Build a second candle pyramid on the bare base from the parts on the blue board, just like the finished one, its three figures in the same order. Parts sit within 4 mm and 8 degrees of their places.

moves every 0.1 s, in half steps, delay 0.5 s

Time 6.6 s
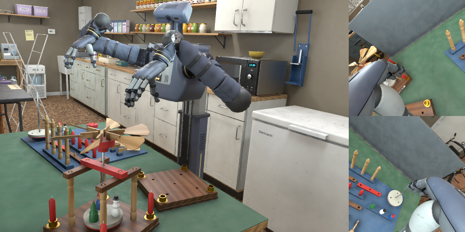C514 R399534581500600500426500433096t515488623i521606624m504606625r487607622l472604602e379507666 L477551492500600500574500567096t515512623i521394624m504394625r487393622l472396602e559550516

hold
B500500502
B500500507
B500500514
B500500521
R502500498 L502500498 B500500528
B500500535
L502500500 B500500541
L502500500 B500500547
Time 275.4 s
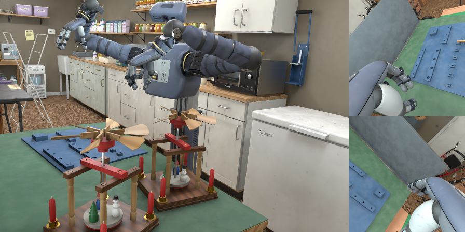C514 R383515603500600500436500424096t515488623i521606624m504606625r487607622l472604602e367506686 L467545515498600505600503495019t515470625i524436626m507436626r490460566l479461559e566515531

L420554590498530502500
L420554588498530502500e400508489
L421554586498530502500e393512496
L421558584498528502500e393520502
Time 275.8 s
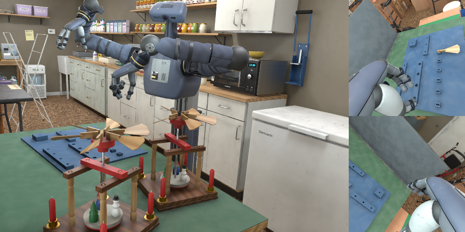C514 R383515603500600500436500424096t515488623i521606624m504606625r487607622l472604602e367506686 L450558534500600504596501472019t515470625i524436626m507436626r490460566l479461559e551515526

L424564582498528502500e392528510
L428572579498528502500e399538516
L434580572498526502500e403548523
L445586558498520502500e417550526
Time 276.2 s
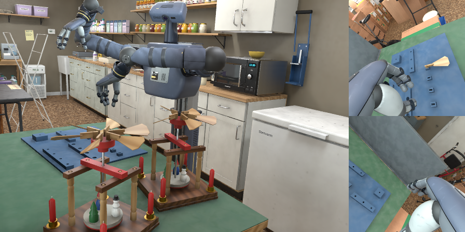C514 R383515603500600500436500424096t515488623i521606624m504606625r487607622l472604602e367506686 L432570554501600502587501450019t515470625i524436626m507436626r490460566l479461559e529517523

L458588544500514502500e440552524
L477570524500508502500
L494550507
L500526498
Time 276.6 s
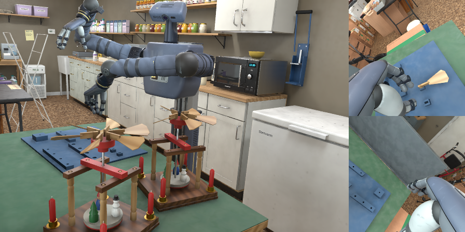C514 R383515603500600500436500424096t515488623i521606624m504606625r487607622l472604602e367505686 L416586572501600501574500433019t515470625i524436626m507436626r490460566l479461559e506525527

L502508498
hold
hold
L500512498
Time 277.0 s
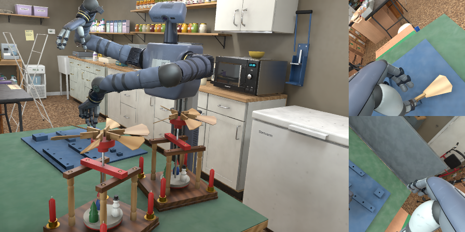C514 R383515603500600500436500424096t515488623i521606624m504606625r487607622l472604602e367506685 L410601578500600500569500428019t515470625i524436626m507436626r490460566l479461559e497535531

L500526498
L500530500
L500526500t500495500i500506500m500505500
L500516500t500494500m500506500
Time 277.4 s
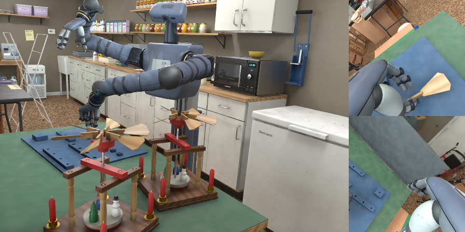C514 R383515603500600500436500424096t515488623i521606624m504606625r487607622l472604602e367506685 L410602578500600500569500428019t515470625i524436626m507436626r490460566l479461559e497535531

Lt500494500i500507500m500506500
Lt500495500i500507500m500506500
Lt500495500i500507500m500506500
Lt500495500i500506499m500506499
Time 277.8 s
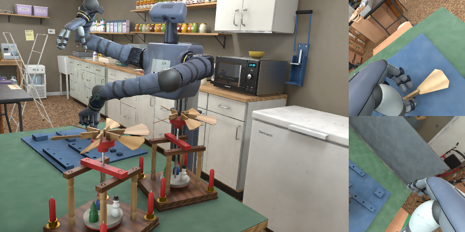C514 R383515603500600500436500424096t515488623i521606624m504606625r487607622l472604602e367506685 L410608578500600500569500428018t515470625i524437626m507437626r490460566l479461559e496539532

L500498500t500498499m499502499
L502488500t501493497i499505498m499503498r500500499
L502474498t501487495i498506498m499505497r500500497l500500497
L503454496500498500500t502484494i498507497m500507496e508468493
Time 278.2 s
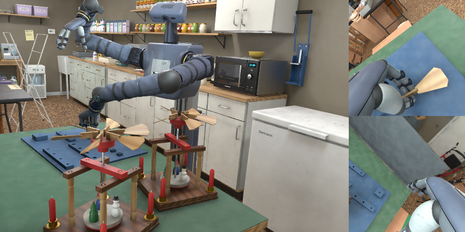C514 R383515603500600500436500424096t515488623i521606624m504606625r487607622l472604602e367506685 L410609578500600500569500428003t515463625i524445627m507445626r490460566l479461559e496539532

L508436489500494500500r500500497l501500497e512454490
L524420472500484500500i498508497r500500497l501499498e539442480
L540412453502470500500l501499498e567440473
L554412436502460498500r500500497l500500498e587438473
